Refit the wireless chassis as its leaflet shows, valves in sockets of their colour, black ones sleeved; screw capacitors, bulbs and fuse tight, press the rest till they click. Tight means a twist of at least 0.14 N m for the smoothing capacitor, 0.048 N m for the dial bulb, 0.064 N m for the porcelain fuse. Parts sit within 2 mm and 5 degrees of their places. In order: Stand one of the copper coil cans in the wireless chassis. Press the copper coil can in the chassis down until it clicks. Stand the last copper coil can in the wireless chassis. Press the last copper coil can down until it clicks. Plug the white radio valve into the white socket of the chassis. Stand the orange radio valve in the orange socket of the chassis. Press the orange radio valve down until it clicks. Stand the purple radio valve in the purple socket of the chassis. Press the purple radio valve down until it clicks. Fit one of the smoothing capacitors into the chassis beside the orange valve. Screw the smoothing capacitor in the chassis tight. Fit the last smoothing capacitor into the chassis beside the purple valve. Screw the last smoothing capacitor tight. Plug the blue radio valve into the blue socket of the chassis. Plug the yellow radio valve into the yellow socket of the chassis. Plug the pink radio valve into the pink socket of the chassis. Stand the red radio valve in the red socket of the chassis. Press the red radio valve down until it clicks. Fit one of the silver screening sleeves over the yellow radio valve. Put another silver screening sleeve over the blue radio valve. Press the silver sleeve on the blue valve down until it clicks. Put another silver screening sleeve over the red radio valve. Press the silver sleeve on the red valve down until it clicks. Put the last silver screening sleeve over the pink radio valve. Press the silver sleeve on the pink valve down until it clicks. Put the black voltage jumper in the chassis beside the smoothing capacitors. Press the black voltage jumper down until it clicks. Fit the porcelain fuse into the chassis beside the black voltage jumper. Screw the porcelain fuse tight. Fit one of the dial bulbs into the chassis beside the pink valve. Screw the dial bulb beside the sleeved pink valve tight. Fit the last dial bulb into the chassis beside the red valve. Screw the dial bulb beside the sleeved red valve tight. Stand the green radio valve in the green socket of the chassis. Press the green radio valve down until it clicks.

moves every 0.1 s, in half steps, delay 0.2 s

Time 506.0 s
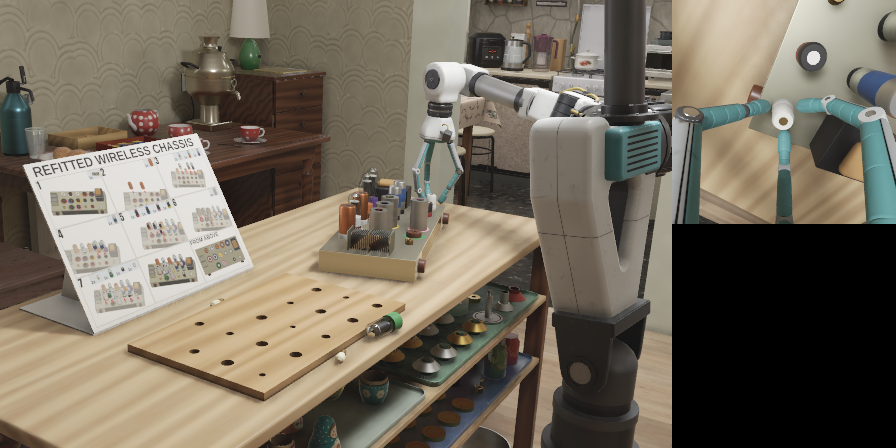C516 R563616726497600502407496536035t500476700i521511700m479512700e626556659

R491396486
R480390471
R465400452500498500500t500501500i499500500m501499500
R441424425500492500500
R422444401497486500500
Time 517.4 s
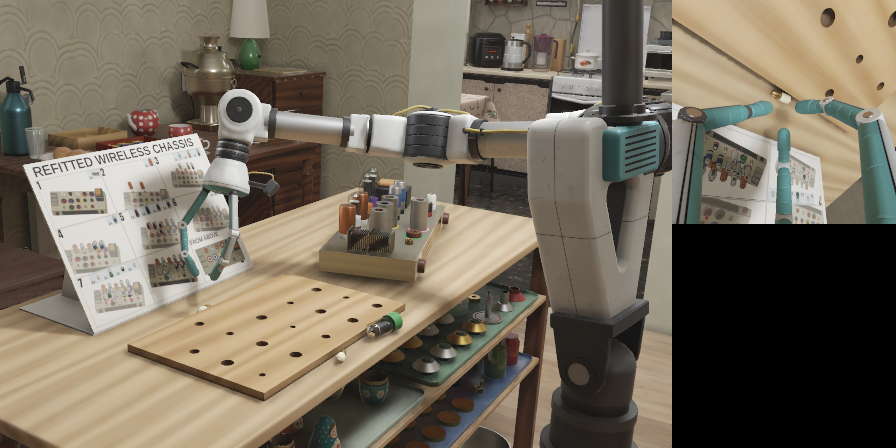C516 R448619583484592465462461416033t500477699i520511700m480511700e549564620

R498506487490500505500i502501500
R499512489492500503500
hold
hold
hold
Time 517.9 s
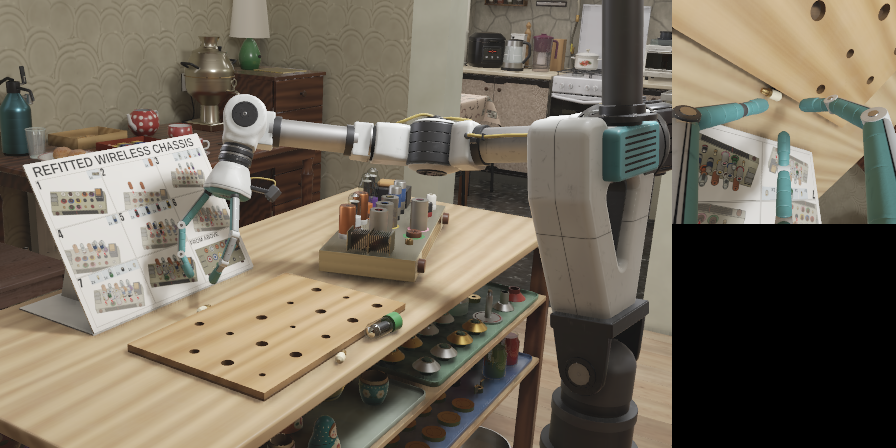C516 R448619580480589458463454420040t500473699i523513700m477513700e550568621

hold
R500518497
R501534496500502500500
R501548496
R501552496
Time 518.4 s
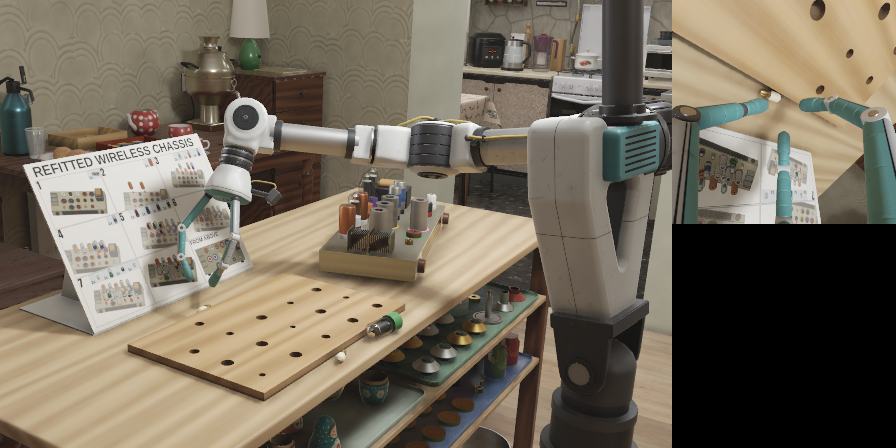C516 R448621580480588458463453420040t500473699i523513700m477513700e550569621

R500546497
R500536497
R500524497
R501512496
R497504489
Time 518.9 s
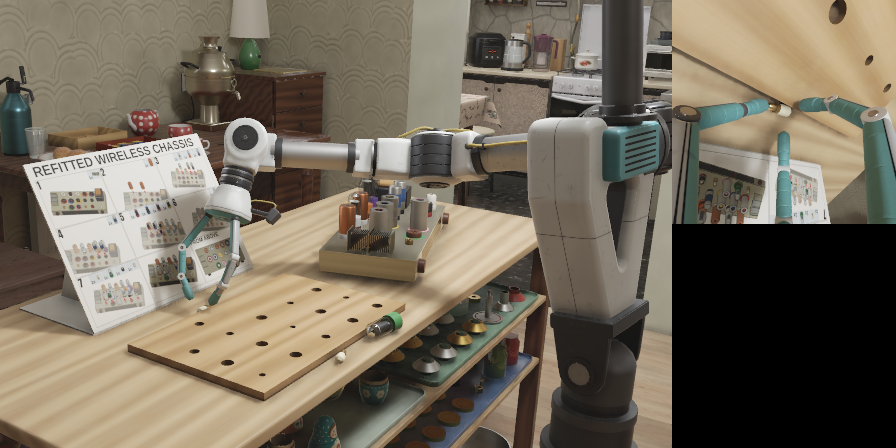C516 R448630580480588458462453420040t500473699i523513700m477513700e551573620

R493502481
R490502475
R490502475
R492500479
R493500483
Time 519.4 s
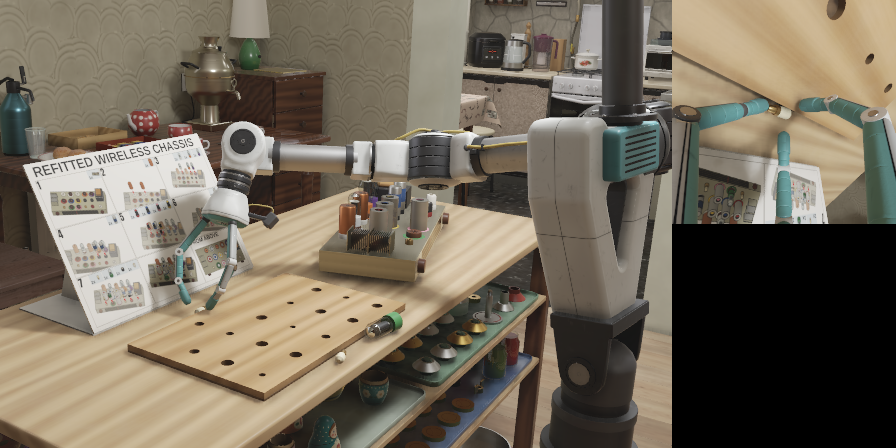C516 R446630577480588458462453420040t500474699i523513700m477513700e550573618

R495500488
hold
R500488497
R504474501
R503458503
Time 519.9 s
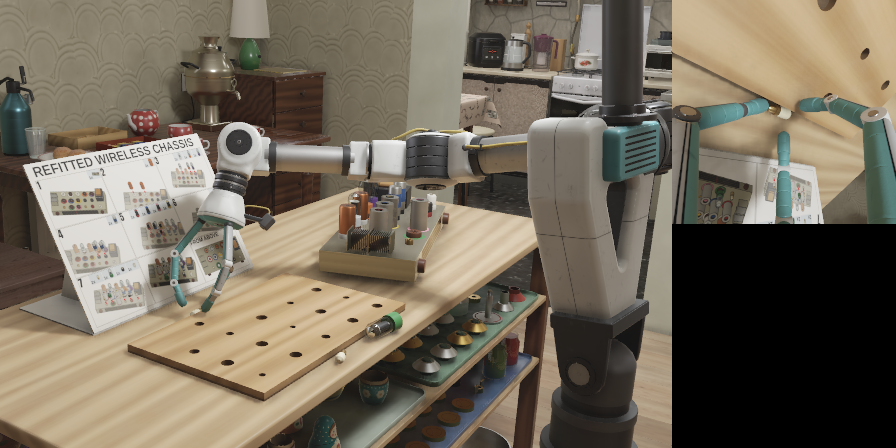C516 R445630575480588458462453420040t500474699i523513700m477513700e549573617

R504450501
R503452500
R501458499
R501474499
hold
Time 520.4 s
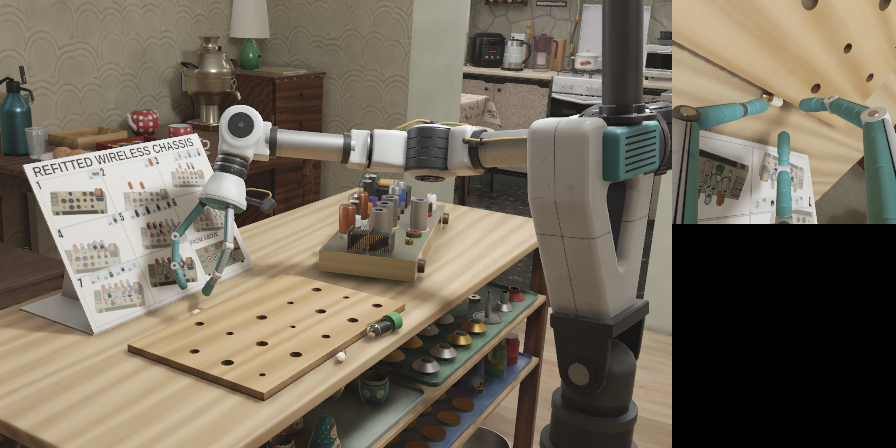C516 R446621576480588458462453420040t500474699i523513700m477513700e549568618

hold
hold
hold
B499503500
B497513500
B495527500
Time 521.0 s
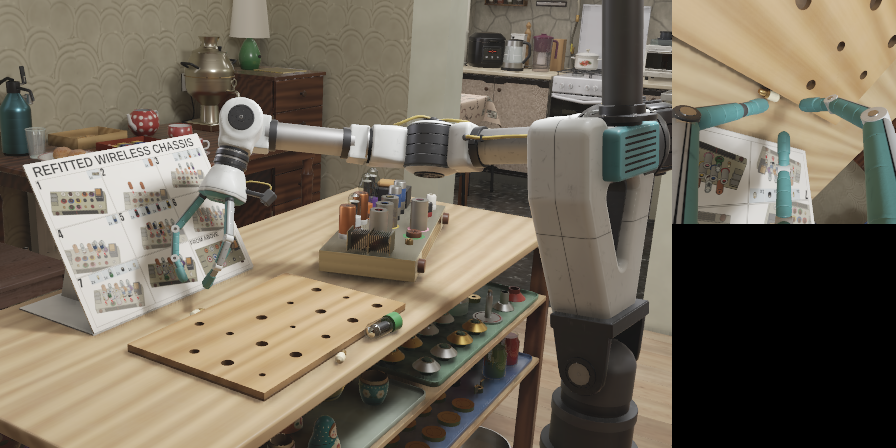C516 R446619576480588458462453420040t500474699i523513700m477513700e548568618

R495502490 B492541500
B490552500
B488559500
B488561500
B488559500
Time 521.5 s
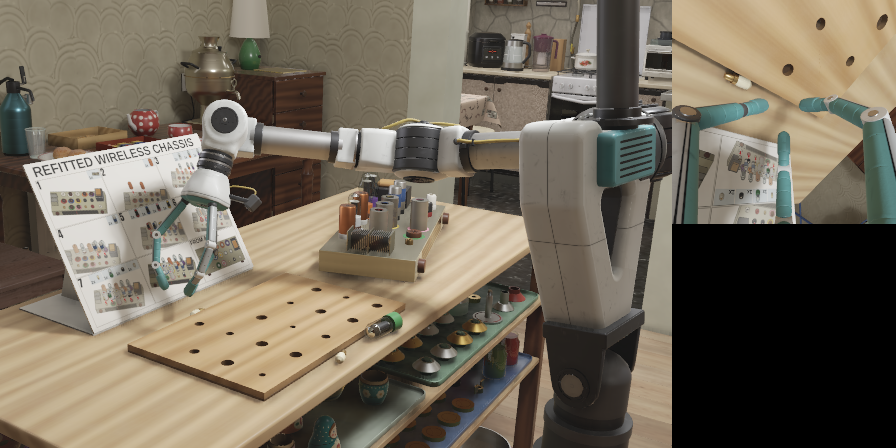C516 R436619559480588457462453420040t500474699i523513700m477513700e535567597

B489553500
B491545500
B493534500
B496520500
hold
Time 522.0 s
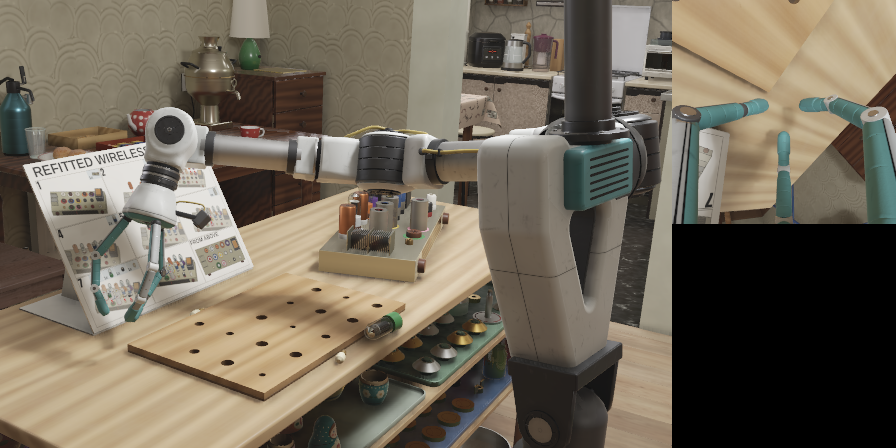C516 R421619534480589458462454420040t500474699i523513700m477513700e523567576

hold
hold
hold
hold
hold
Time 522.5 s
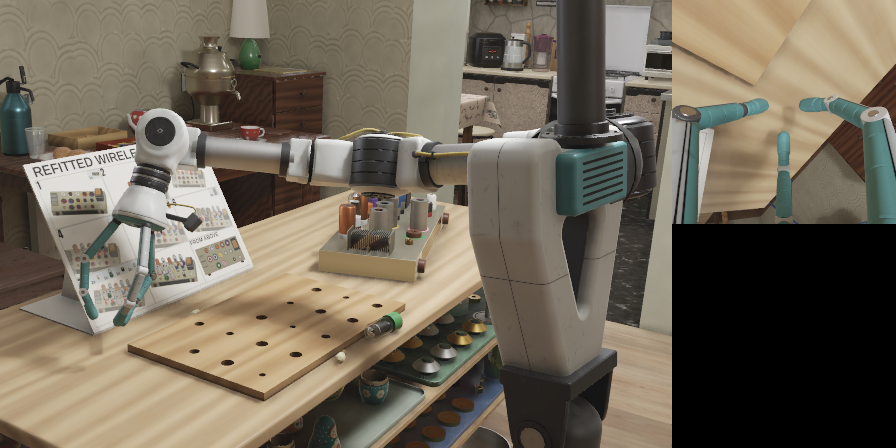C516 R420619533480588457462453420040t500474699i523513700m477513700e523568575

hold
hold
hold
hold
R506490505503498500500
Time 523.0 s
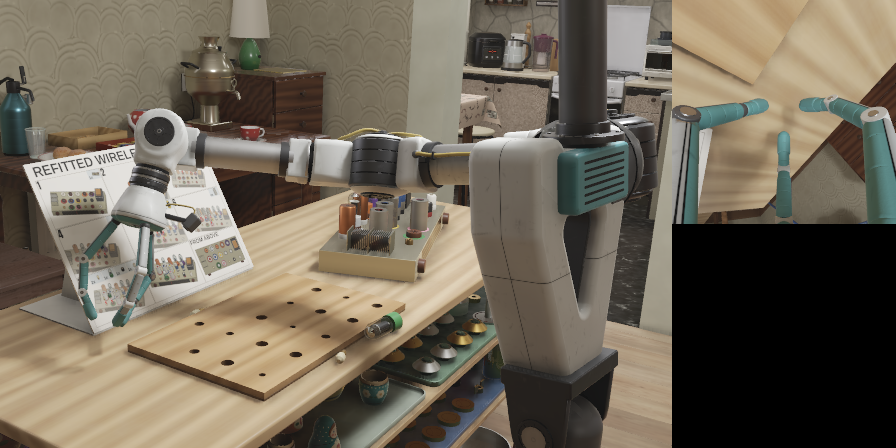C516 R420619532480588458462453420040t500474699i523513700m477513700e522567575

R514480518504496498500
R526476537512488495500
R537482552522480493500
R546492566533468487500
R551496575540460482500
R552500579544454478500
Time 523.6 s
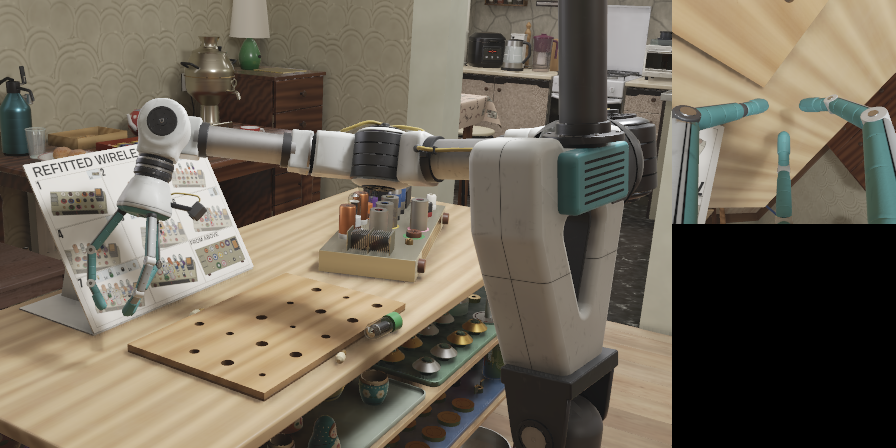C516 R424616539485592463467460414040t500474699i523513700m477513700e523562577

R554502581544450475500
R555502582542450471500
R554504581541452469500
R552508577534456471500
R549512571528464474500
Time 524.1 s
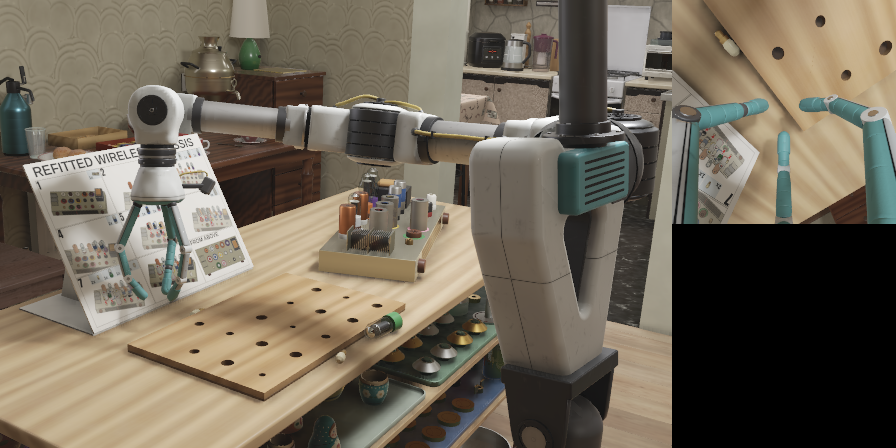C516 R436617557508599490494490401040t500474699i523513700m477513700e519552573

R540518557519474482500
R531522544514484488500
R520518526
hold
hold
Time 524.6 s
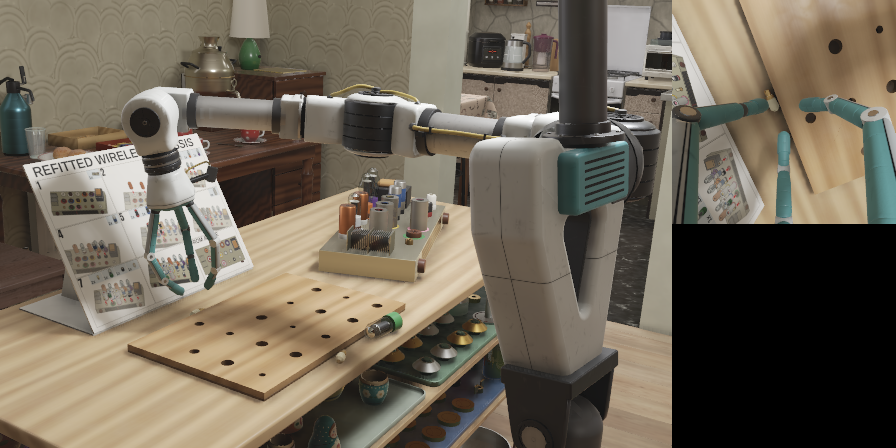C516 R445619571522597509515506401040t500474699i523513700m477513700e519550573

R503502497
hold
hold
R503510497500506500500
R500520497500512500500
R500530497500520500500
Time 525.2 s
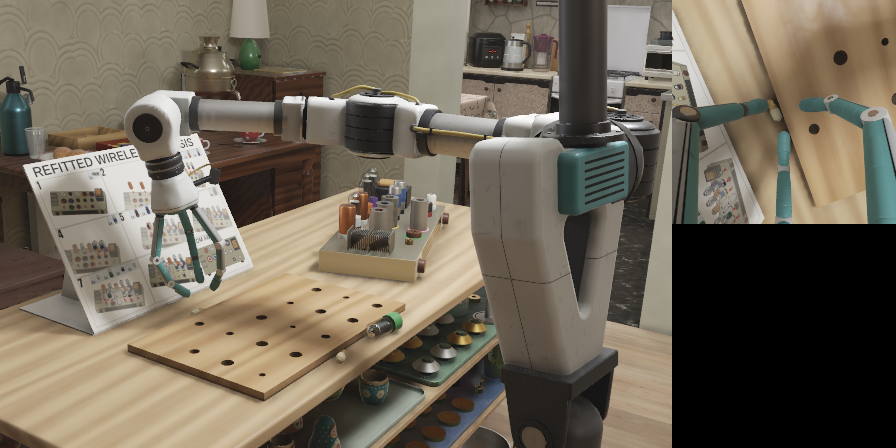C516 R446620572522597510515507401040t500474699i523513700m477513700e519550573

R500534497500522500500
R500536497500518500500
R501538496
R501536496
R501532496
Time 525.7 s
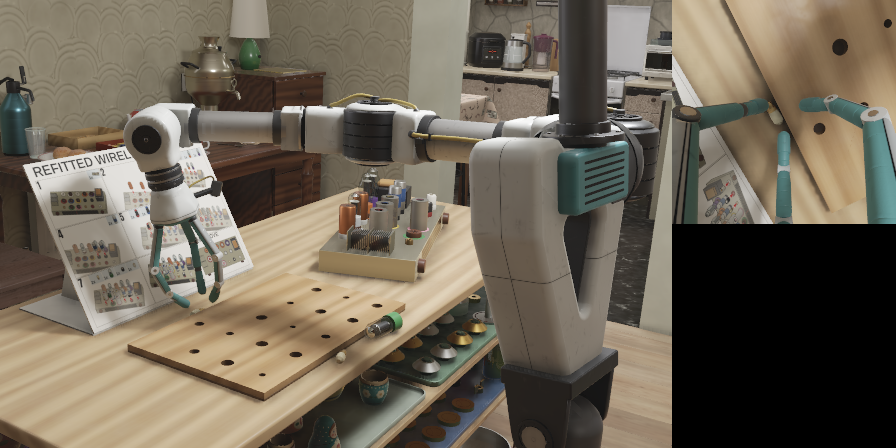C516 R446627572524597507503506400040t500474699i523513700m477513700e519554572

hold
R501510499
R505504507
R508502515
R511502523
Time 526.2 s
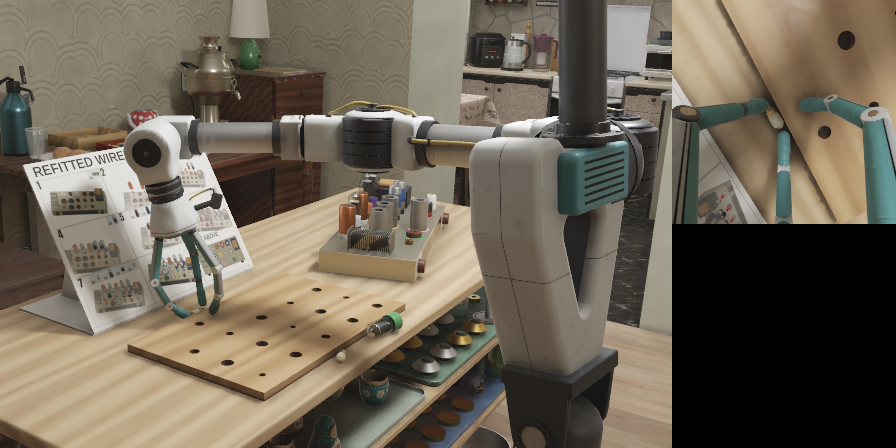C516 R446631572524597507502506400040t500474699i523513700m477513700e519556572

R513502525
R511500523
R511500521
R509500516
R508500512
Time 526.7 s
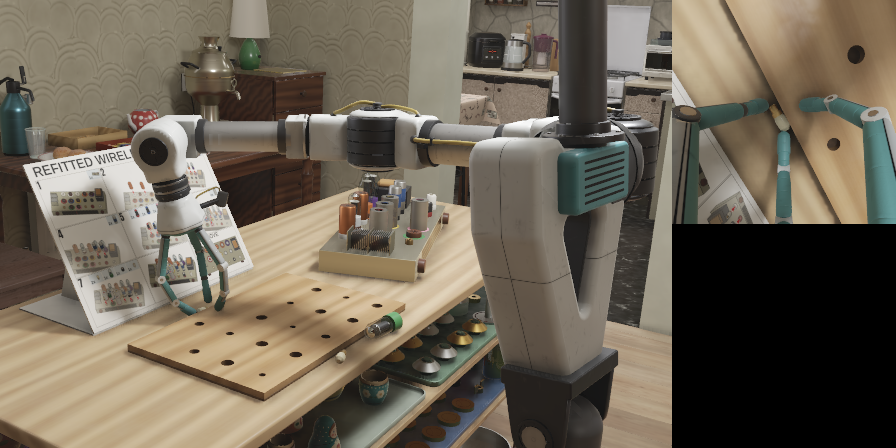C516 R448631577523597506502506400040t500474699i523513700m477513700e521556575

R506500508
R503498503
R500488497
R498474493
R500458492
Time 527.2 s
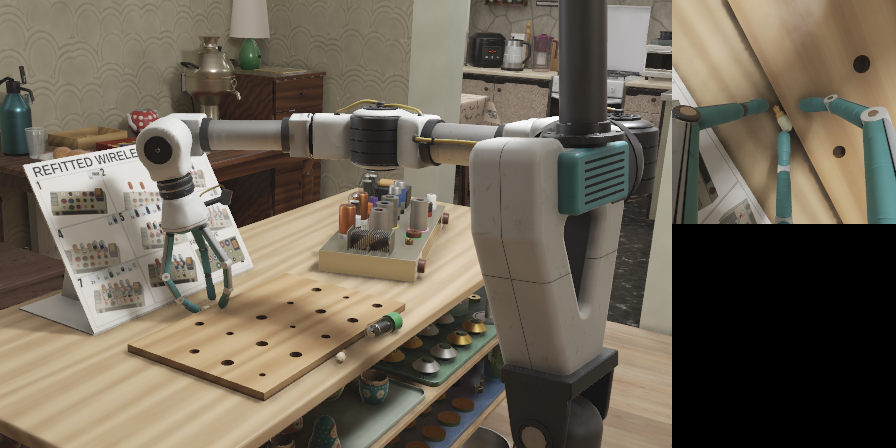C516 R449630579524597507502506400040t500474699i523513700m477513700e522556576

R500450492
R501450496
R501458496
hold
R500486497
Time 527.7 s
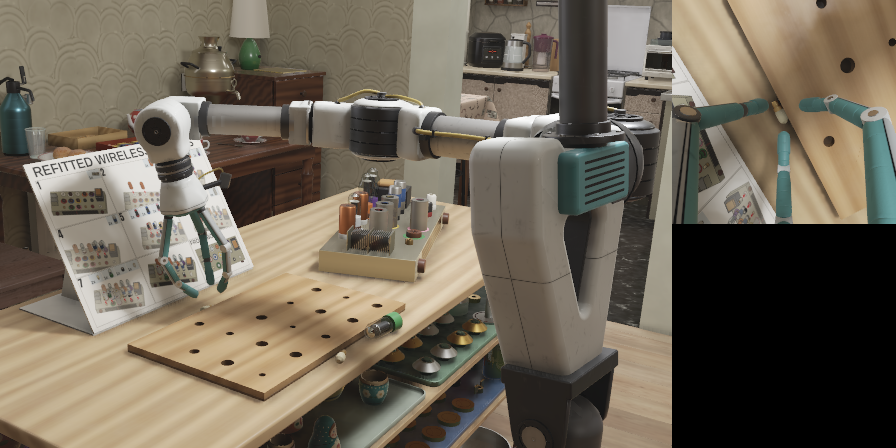C516 R449621579523597506502506400040t500474699i523513700m477513700e522551576

hold
hold
R503500497
hold
hold
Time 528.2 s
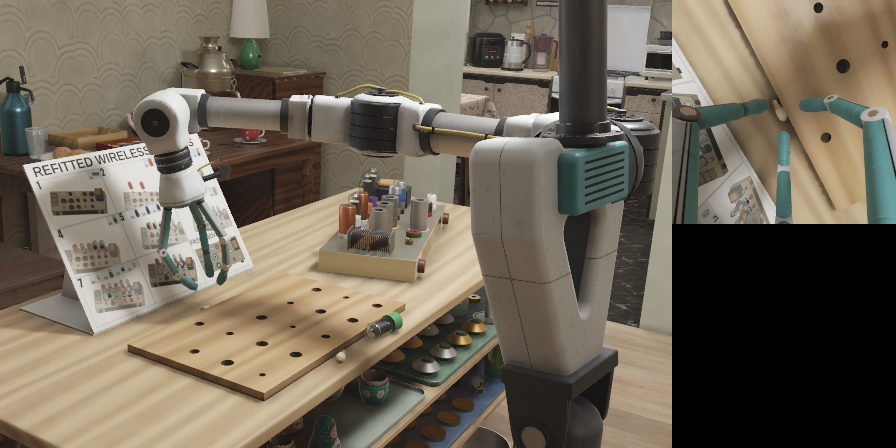C516 R449619578524597507502506400040t500474699i523513700m477513700e521550576

hold
R501496499497506506500t500501500i498499500m502499500
R504492501492514512500t500508498i489494497m511494497
R507490507485524519500t500502500i498499500m503499500
R509492511480532525500t500504500i497499500m503499500
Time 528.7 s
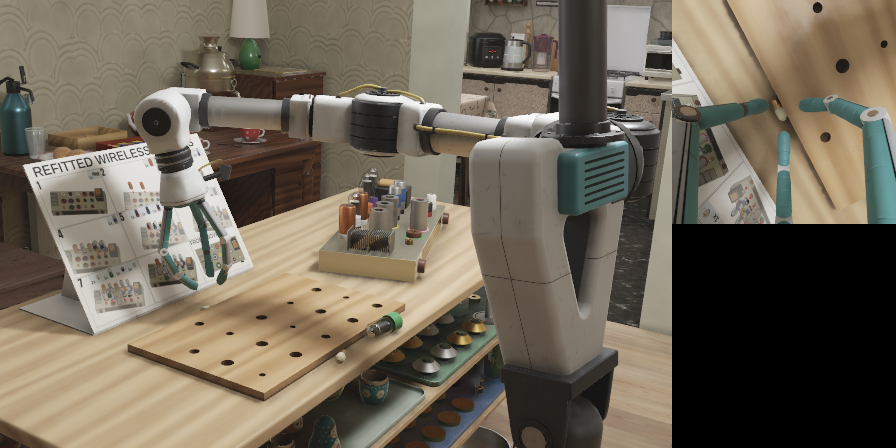C516 R449619579521598505500505400033t500476699i520511699m480511699e523550578

R511496515476536527500i497499500m503498500
R511498515472540528500t500512496i484491494m516490494
R512500516470540527500t500502500i498499500m501499500
R512504514469540526500t500504499i496497499m504498499
R512504514469538523500t500511497i488492496m513493495
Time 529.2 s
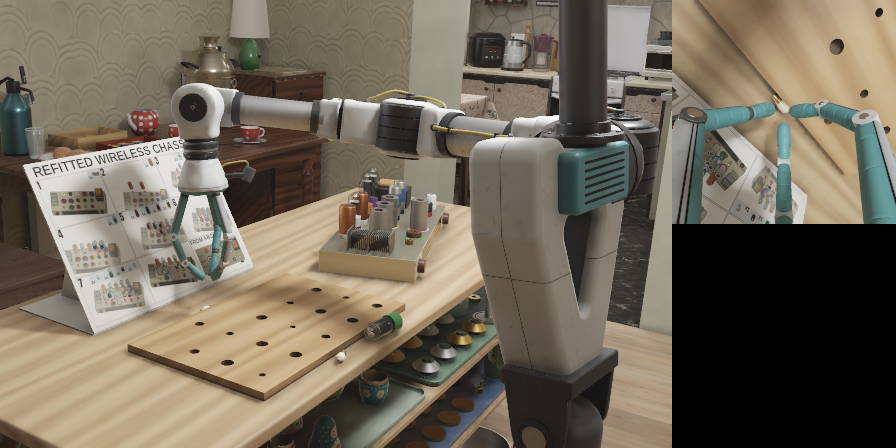C516 R449618580505599488479489403009t500485697i508505696m492504696e534554590

R512506514468536520500t500501502i503501502m498502502
R511508512470534519500t500500501i499499501m501499501
R509510511471530517500t500494503i508506503m491506503
R506512508474526514500m495503502
R504514504479520511500
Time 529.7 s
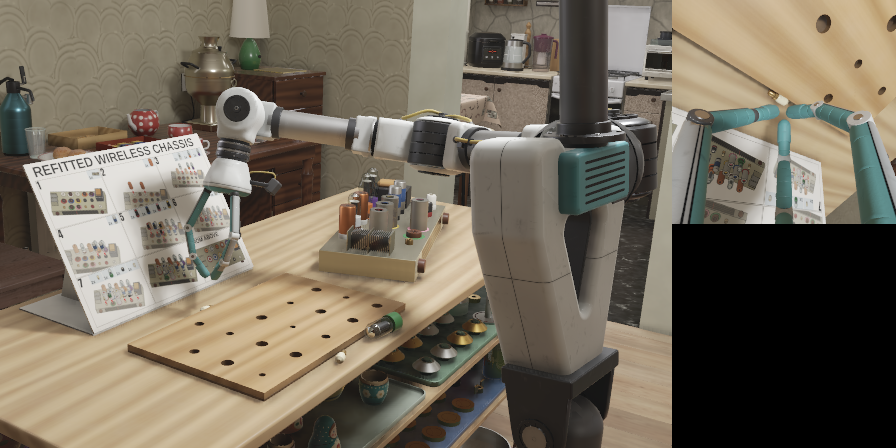C516 R450619582482593467457463418009t500487698i509504698m492505698e552565602

R501512501486512506500m498501501
R501506499
hold
hold
hold
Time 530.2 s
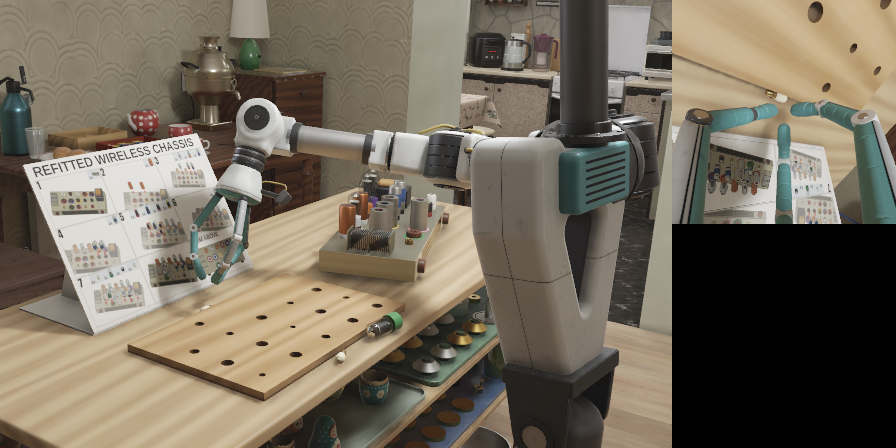C516 R450620583475588460452453426018t500485699i513508699m487508700e557569603

hold
R499518499
R497534500500502500500
R497548500
R497550500
R499544499503502500500
R500536497
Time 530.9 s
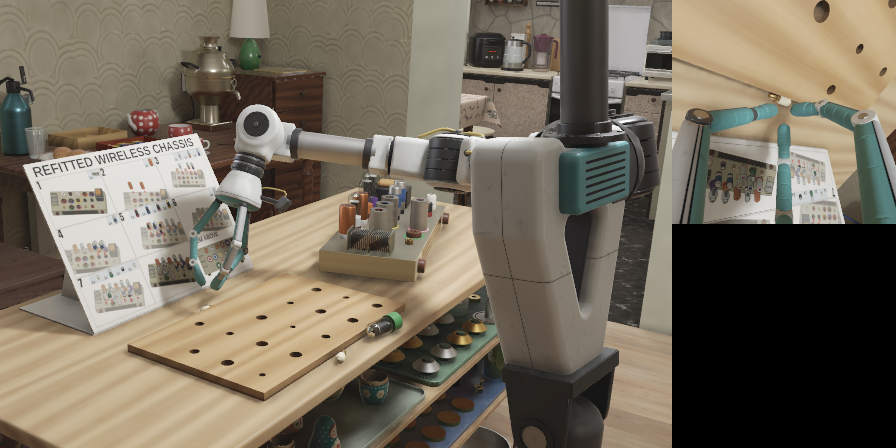C516 R450625583474588460452453426018t500485699i513508699m487508700e557572603

hold
R501512496500500500500
R495504490
R490502481
R486500477
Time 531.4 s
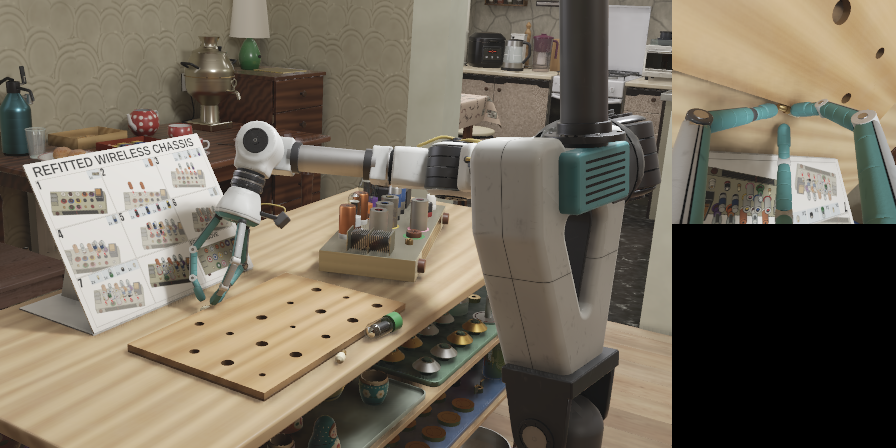C516 R449631583474588461451453426018t500485699i513508699m487508700e557574602

R487500478
R490500481
R491502484
R494502486
R497498492
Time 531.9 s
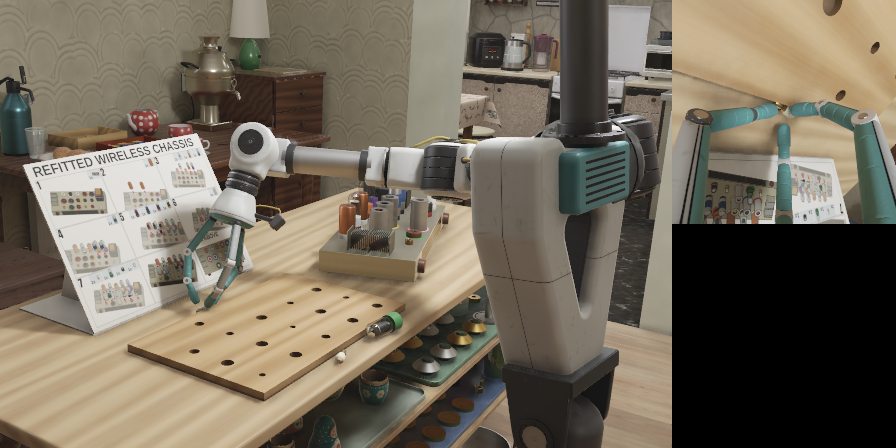C516 R447631580474588461451453426018t500485699i513508699m487508700e555574601

R501486499
R504472501
R503458503
R503452500
R503452500
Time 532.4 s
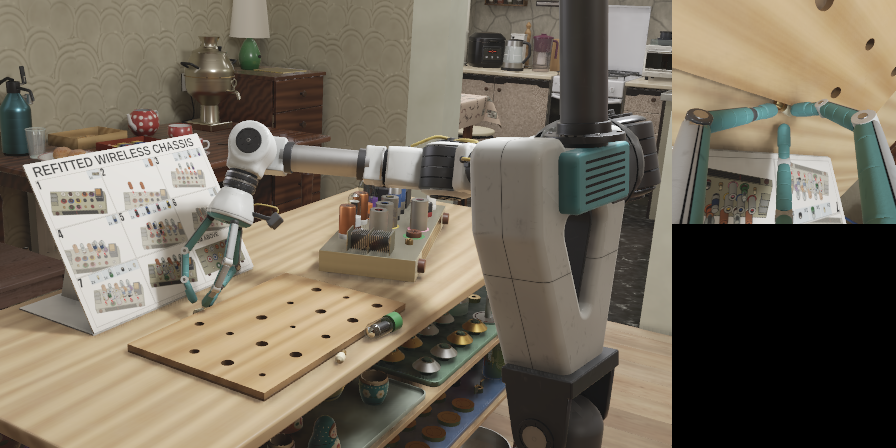C516 R447628579474588461451453426018t500485699i513508699m487508700e555573601

R501458499
R501472499
hold
hold
hold
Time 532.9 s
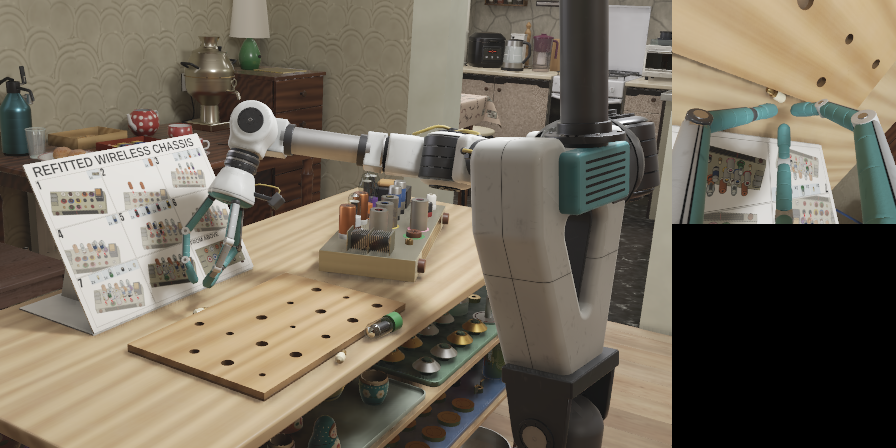C516 R447620579474588461451453426018t500485699i513508699m487508700e554569602

hold
hold
R500500497
R498500496
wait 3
R503500497
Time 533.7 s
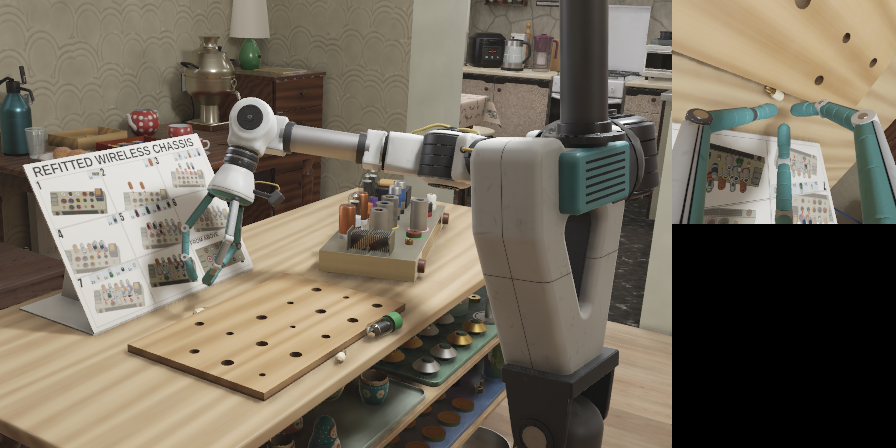C516 R447619579474588461451453426018t500485699i513508699m487508700e554569602

R507500501 B501501502
R514500505500502500500 B502501506
R522502512500504500500 B503500510
R533502517500506500500 B505500513
R545500525500508500500 B506501516
R552502530500510500500 B507501519
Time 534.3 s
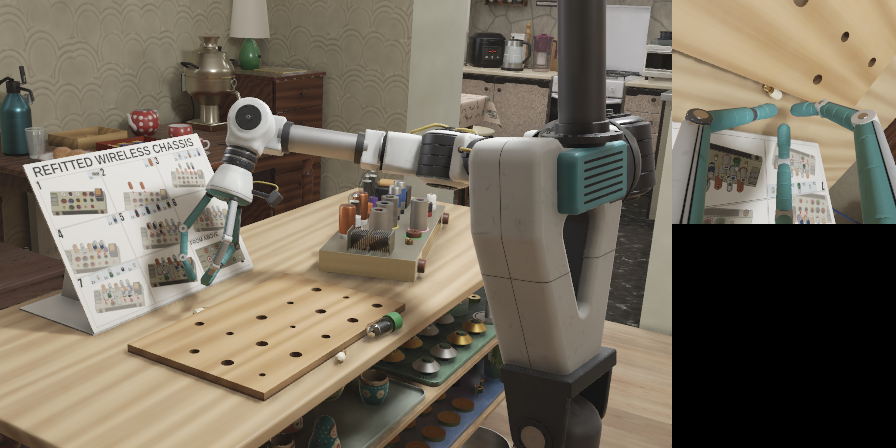C516 R446619578474588461452453426018t500485699i513508699m487508700e553569604

R557502530500510500500 B508501521
R561502532500512500500 B508501522
R562502535500512500500 B508501522
R558500533500512500500 B508501521
R557500532500510500500 B508501520
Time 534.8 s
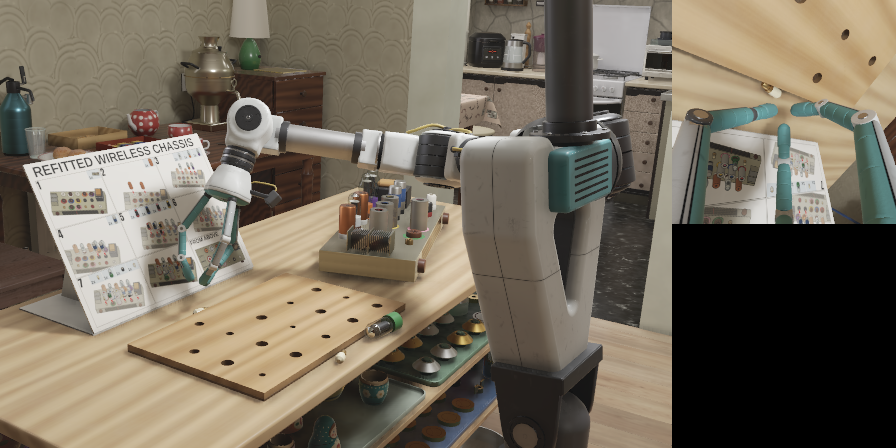C516 R446620578474588461452453426018t500485699i513508699m487508700e553571610

R552502529499508499500 B506500518
R545500525502508499500 B505500515
R537500519 B504500511
R526500513500504500500 B503500508
hold
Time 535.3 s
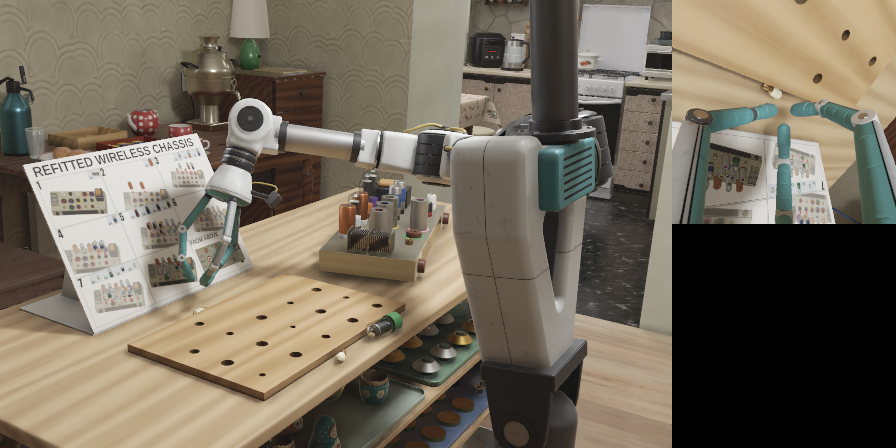C516 R446619579474588461452453426018t500485699i513508699m487508700e553571615

hold
hold
hold
R499496496502496496500t500498501i502501501m498501500
R498490494505492493500t500497501i503502501m497502500
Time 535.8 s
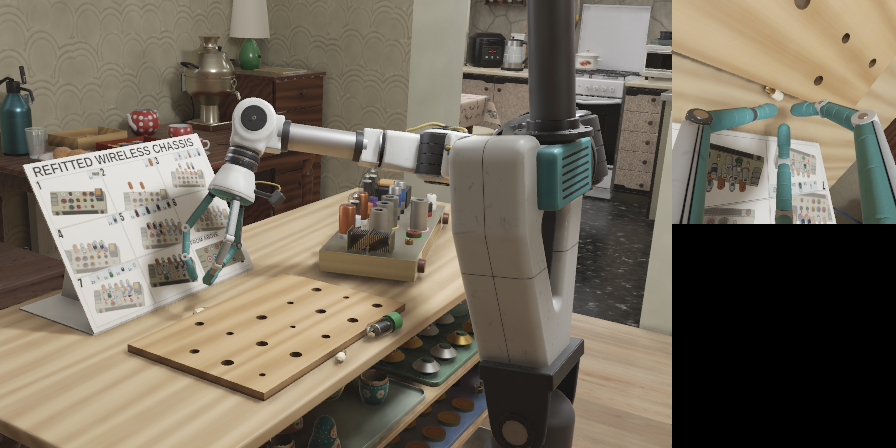C516 R447619579474588461452453426018t500485699i513508699m487508700e554571616

R495490491507484487500t500494500i505503500m495503500
R491496489509480483500t500498500i501501500m499501500
R490502487511474478500t500495500i504502500m496502500
R489506486511472476500t500498500i502501500m498501500
R490510487510470474500t500494500i506503500m494503500
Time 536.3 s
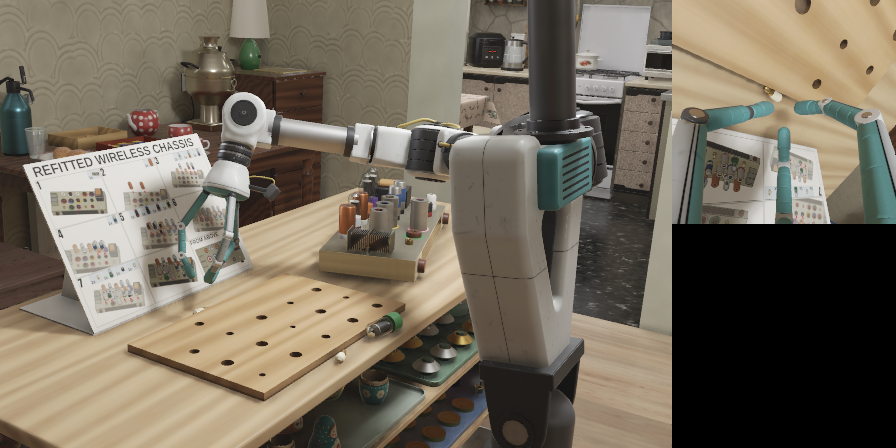C516 R447618578484591462455459421027t500480700i517510699m483510700e545567613

R490512487510468474500t500499500i501501500m499501500
R491514489509468473500t500494500i505503500m495503500
R491514489509468473500t500498500i501501500m499501500
R491514489508468471500t500494500i505503500m495503500
R493514491507470474500
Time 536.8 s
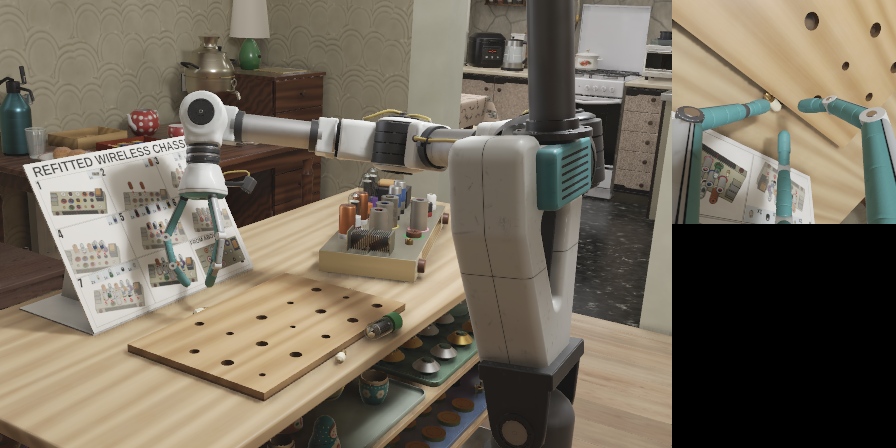C516 R446621577508594467467471410040t500473700i523513700m477513700e527563604

R495516491504474476500
R497516492503478482500
R499512493503486488500
hold
hold
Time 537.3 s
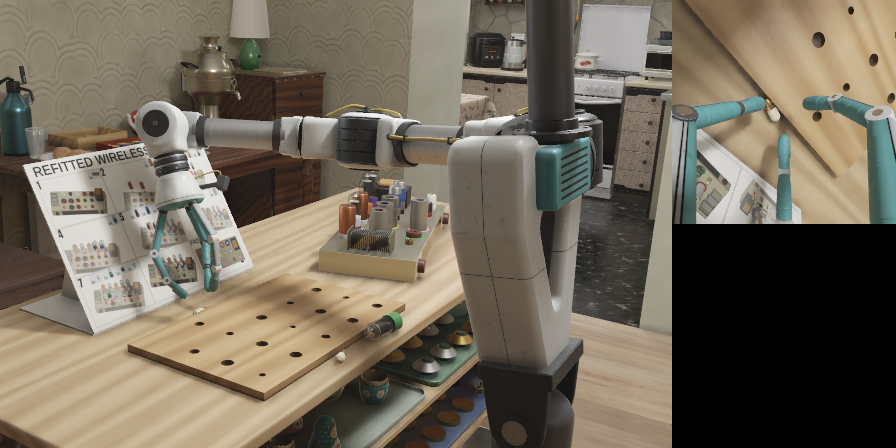C516 R446623576530592473481478404049t500469700i526515700m473515700e514560593

hold
R502502499
hold
R503508498
R506520495500498500500
R508532494
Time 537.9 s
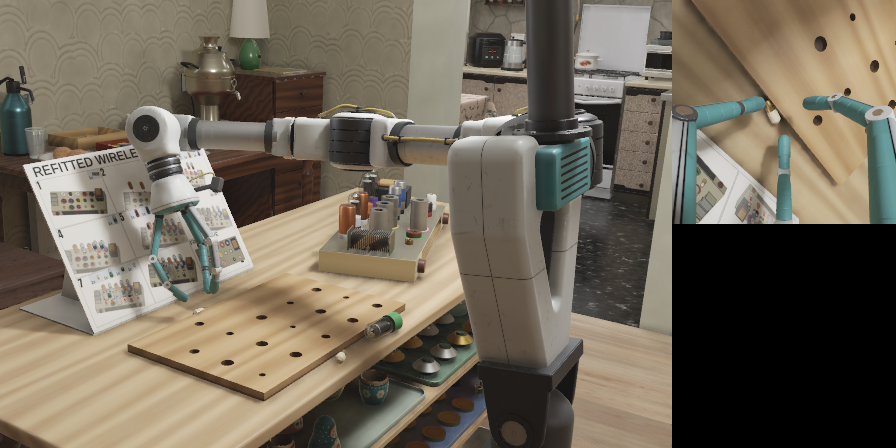C516 R446624576532591475482480404049t500469700i526515700m473516700e513560592

R508538491
R507536492
R507532492
R505524493
hold
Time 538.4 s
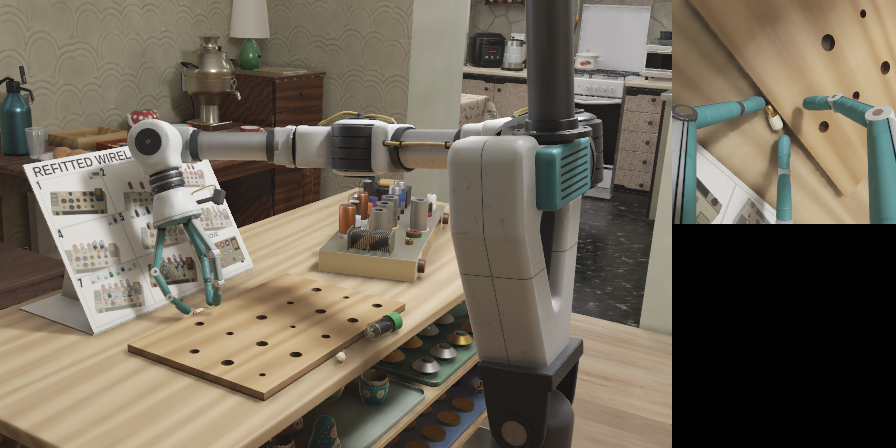C516 R448630575532591475483479404049t500469700i526515700m473516700e514564592

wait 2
Rt500501500i499499500m501499500
R502508496500498500500
Rt500505500i495497500m505497500
hold
R502506496500500500500t500505500i495498500m504497500
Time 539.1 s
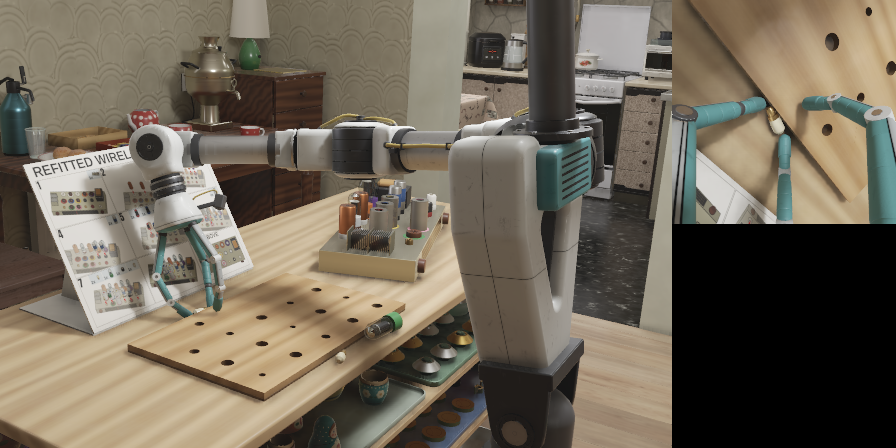C516 R448632575532592476484480403045t500471699i525514700m475515700e514564592

Rt500501500i496498500m500499500
Rt500504499i495497498m505496498
Rt500508498i491495497m510493497
Rt500511497i489493496m514490496
Rm513490496
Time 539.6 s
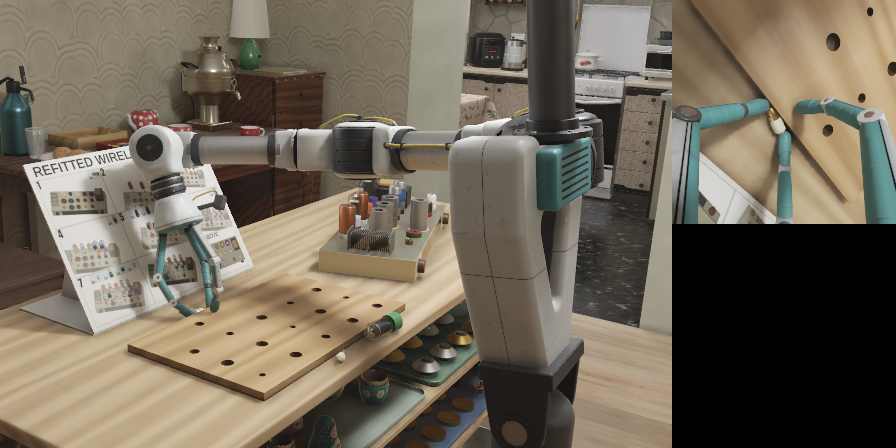C516 R448632575532592476484480403033t500475699i516509698m479514699e514564593

Rt500511497i493496498m513488496
R502504496i495498499m511487496
R502498496m510487496
R502490496
R500474497t500511497m510486495
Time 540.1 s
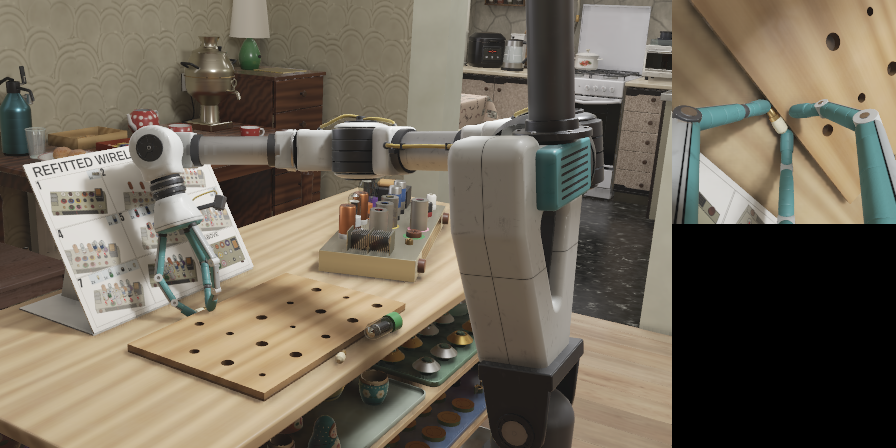C516 R448632575532591475484480403027t500476699i512506696m482514699e514564593

R499458498i497498499m509485496
R499448498t500509498i501500500m507486496
R497448500t500507499i505503502m503490498
R496460501t500494503i511506504m493508504
R497476500
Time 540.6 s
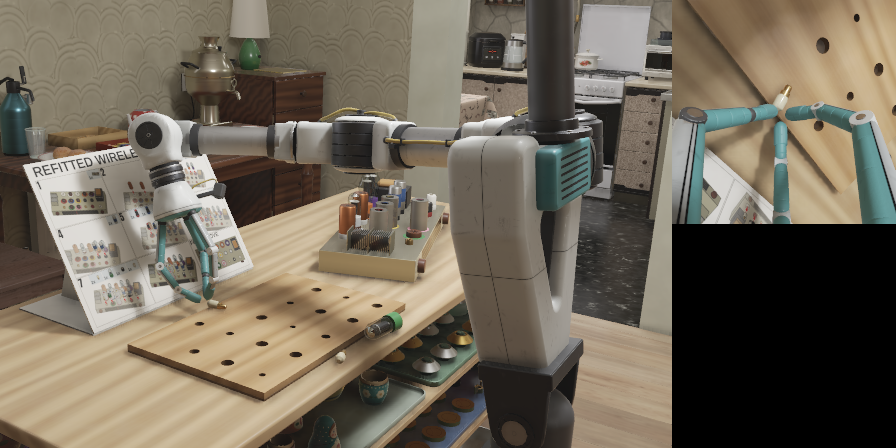C516 R447624575532592475483480403012t500485697i509505696m488501696e514561593

Rm496506502
hold
hold
hold
hold
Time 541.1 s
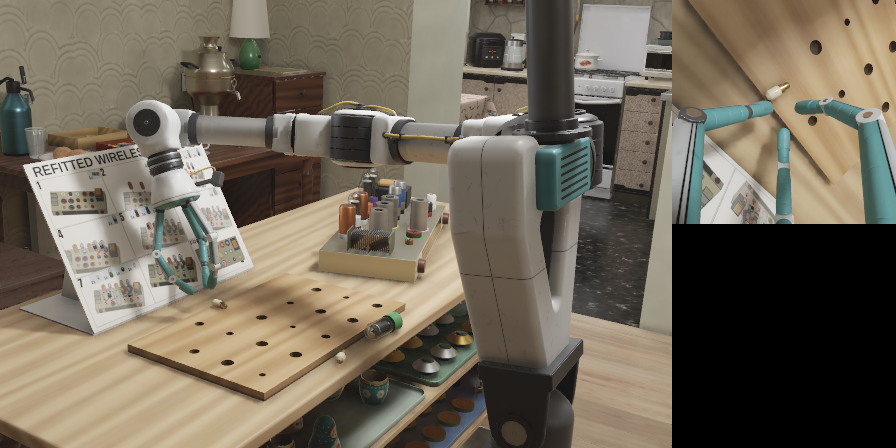C516 R447621575532591475484480403029t500479699i518510699m481510699e514559592

hold
hold
hold
hold
R503502498
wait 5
R503494498505506503500t500499500i501501500
R508488497512514506500e517476522
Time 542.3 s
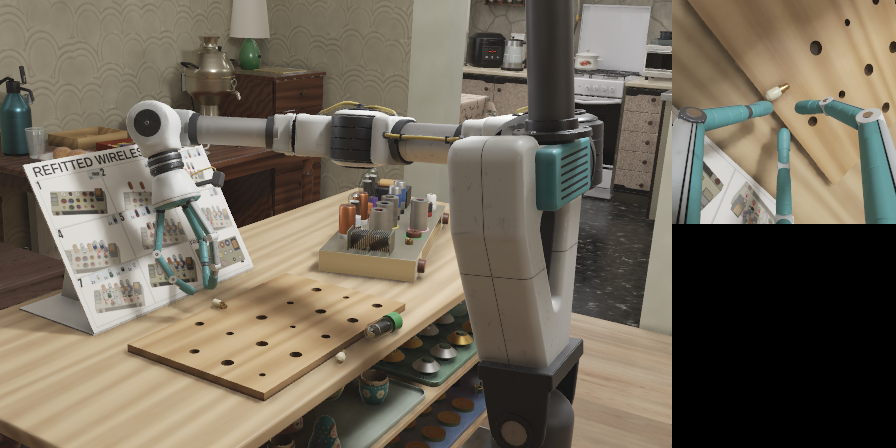C516 R447621575532591475483480403029t500479699i518510699m481510699e514559593

R512484496519524511500e535472538
R518486494524534511500t500499500i501500500m499501500e546472545
R522492495527540514500
R525496496528546519500t500499500i501500500m499501500
R526500494526546520500
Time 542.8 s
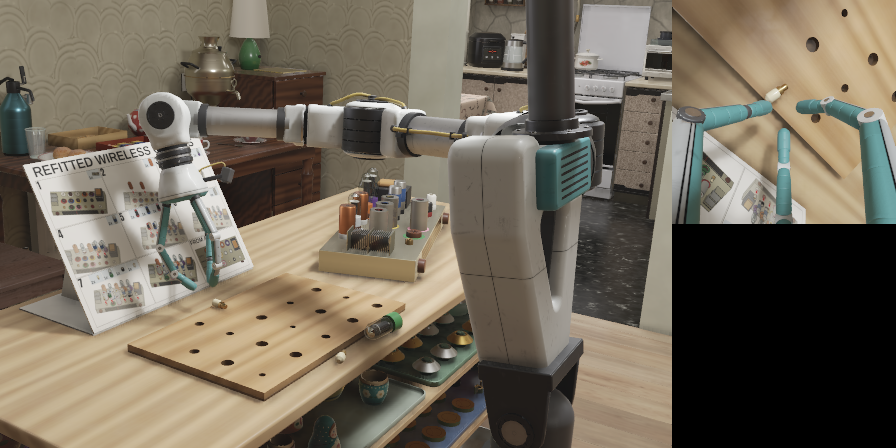C516 R449619576523596483468491406032t500478699i519511699m481511699e521555600

R526498494525544521500
R523500494522542521500
R522502495519538518500
R518506496514532514500
R513510497510524513500
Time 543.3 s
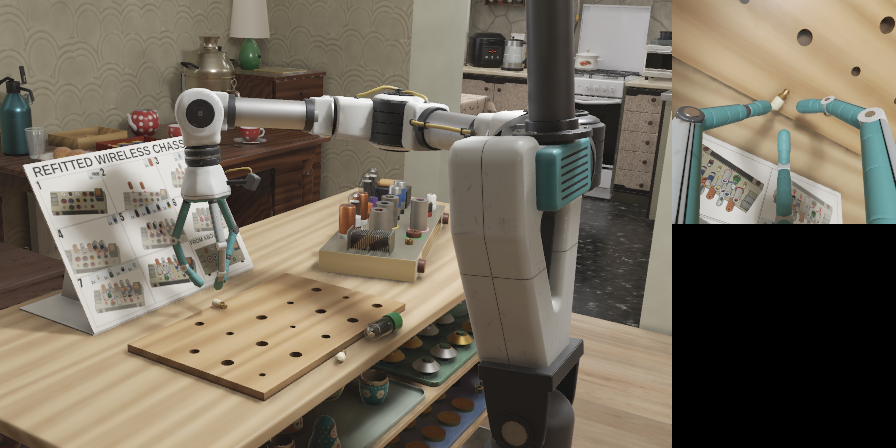C516 R452619576505600496442500419033t500477699i520511699m480511699e533553609

R508510497506514508500
hold
hold
hold
hold
